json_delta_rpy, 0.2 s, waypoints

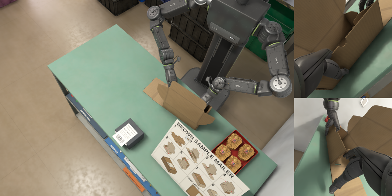R 478 -72 837, 15 22 -96, 55 79 27, 81, tips 13 -11 103, 17 87 105, 4 90 105, -11 90 102, -24 88 86. L 468 125 815, 2 0 -100, -98 21 -2, 0, tips 14 -34 104, 17 -44 105, 4 -41 104, -11 -38 102, -23 -40 91. Base. Camera 1208 256 2084, -39 -28 -88, -64 77 4

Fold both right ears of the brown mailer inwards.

{"right": {"position": {"x": -11.2, "y": 26.5, "z": 0.7}, "rotation": {"roll": 0.1, "pitch": -0.5, "yaw": -6.7}, "thumb": {"thumb_x": 0.5, "thumb_y": -0.3, "thumb_z": 0.8}, "index": {"index_x": 0.6, "index_y": 2.4, "index_z": -0.8}, "middle": {"middle_x": -0.8, "middle_y": 0.6, "middle_z": -0.1}, "ring": {"ring_x": 0.0, "ring_y": 0.2, "ring_z": -0.1}, "little": {"little_x": 0.0, "little_y": 0.0, "little_z": 0.3}}, "left": {"position": {"x": -1.0, "y": 0.3, "z": -9.7}, "rotation": {"roll": 0.1, "pitch": 0.2, "yaw": 0.1}, "grip": 0.01, "thumb": {"thumb_x": 5.7, "thumb_y": -40.7, "thumb_z": -29.9}, "index": {"index_x": -1.5, "index_y": 21.6, "index_z": -13.2}, "middle": {"middle_x": 0.1, "middle_y": 12.1, "middle_z": -6.9}, "ring": {"ring_x": 1.9, "ring_y": 5.8, "ring_z": -3.1}, "little": {"little_x": -0.1, "little_y": 0.0, "little_z": 0.0}}, "base": {"forward": 0.2, "left": -0.2, "turn_left": 0.0}}
